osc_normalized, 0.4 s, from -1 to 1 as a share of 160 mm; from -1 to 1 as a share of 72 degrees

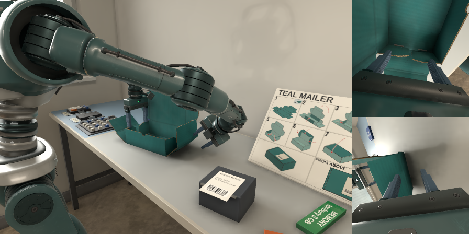R 540 -201 67, 2 77 -64, 12 -64 -76, 50. L 457 128 83, 1 -1 -100, -99 -16 0, 91. Base. Camera -92 -775 422, 63 72 -29, 75 -66 -2

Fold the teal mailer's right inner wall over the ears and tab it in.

[-0.017, 0.096, -0.002, 0.000, 0.000, 0.000, 0.10, 0.000, 0.000, 0.000, 0.000, 0.000, 0.000, -0.66, 0.000, 0.000, 0.000]
